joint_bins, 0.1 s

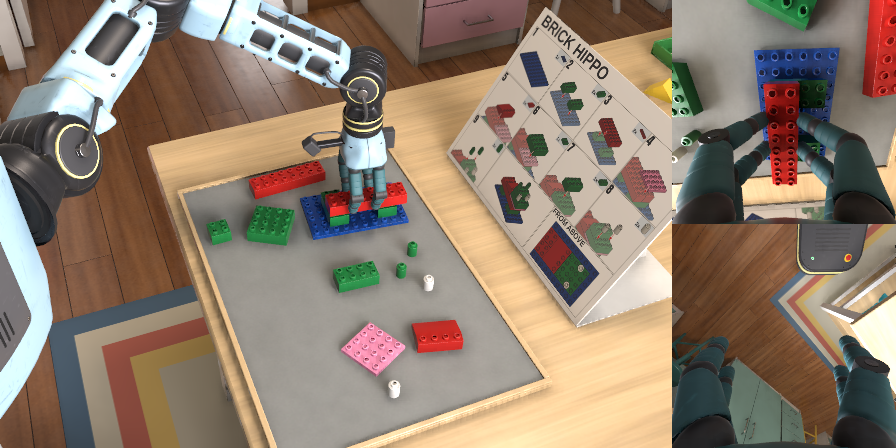R joints -14 132 28 98 132 -92 -66, 412 -323 347, 0 0 -100, 0 100 0, 112, tips 19 -66 131, 19 66 131, -19 66 131, -19 -66 131. L joints 23 106 -52 89 -72 63 106, 313 600 59, 1 -1 -100, -53 85 -2, 24, tips 19 19 130, 19 -22 131, -19 -20 131, -19 20 131. Torso joints 580. Base. Camera 584 -305 913, -23 68 -70, 94 33 0

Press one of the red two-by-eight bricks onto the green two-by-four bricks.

128 128 128 128 128 128 128 255 128 128 128 128 128 128 128 128 128 128 128 128 127 126 127 127 127 127 128 21 128 128 128 128 128 128 128 128 128 128 128 128 128 128 128 128
